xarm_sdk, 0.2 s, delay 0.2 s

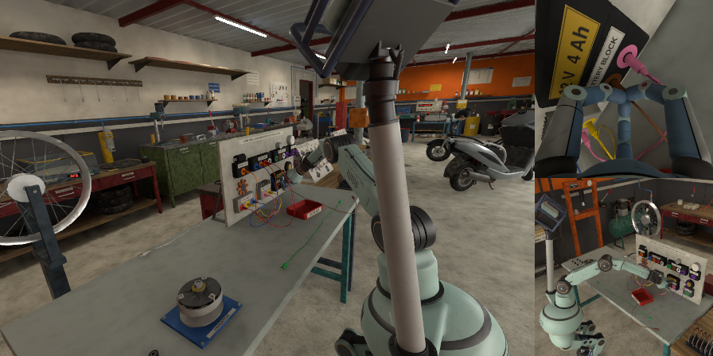R 661 -383 881, 72 10 -69, -68 -10 -72, 1, tips 0 -5 130, 9 5 133, -9 6 133. Base. Camera -165 689 1333, 63 -72 -28, -76 -65 -5
arm.set_servo_cartesian([660.8, -383.0, 881.1, -133.7, -0.3, -82.0])
arm.set_gripper_position(6)
arm.move_thumb(0.0, -5.2, 129.7)
arm.move_index(8.6, 4.9, 133.4)
arm.move_middle(-8.6, 5.7, 132.7)
base.move(0.0, 0.0, 0.0)

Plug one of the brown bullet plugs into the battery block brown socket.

arm.set_servo_cartesian([679.6, -378.8, 879.8, -133.5, -0.3, -82.0])
arm.set_gripper_position(0)
arm.move_thumb(0.0, -1.9, 127.4)
arm.move_index(-5.2, -3.1, 123.4)
arm.move_middle(4.4, -2.2, 123.9)
